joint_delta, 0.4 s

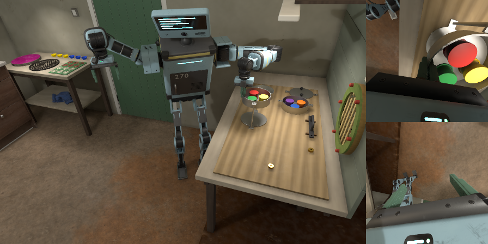R joints 23 122 17 95 124 -102 13, 379 -484 428, 0 0 -100, 0 -100 0, 110. L joints 109 75 -80 138 -89 93 34, 344 307 186, 4 -1 -100, 47 88 1, 3. Torso joints 436. Base. Camera 1635 -206 973, -81 7 -58, 14 99 -7

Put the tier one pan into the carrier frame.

R501499500501500500500500 L487502494509474488510497
